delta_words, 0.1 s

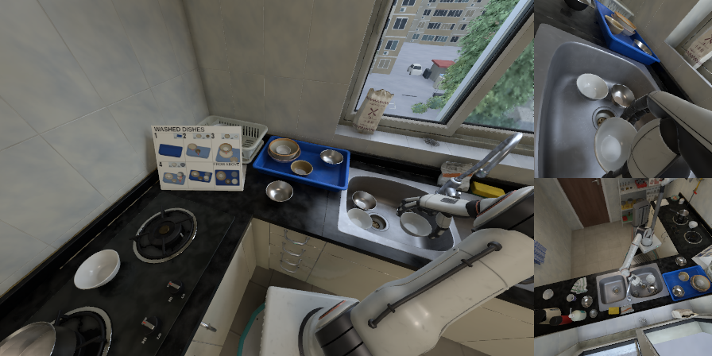R 647 687 406, 1 100 0, -49 0 87, 109, tips 22 2 177, 34 132 178, 9 132 178, -14 58 85, -30 57 77. Base. Camera 1480, 0 71 71, 100 0 0

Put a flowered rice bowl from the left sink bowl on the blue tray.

R up 56 tipaway 0 close 15t501514501i499493501m500492500r500501496l500501497 B500500500
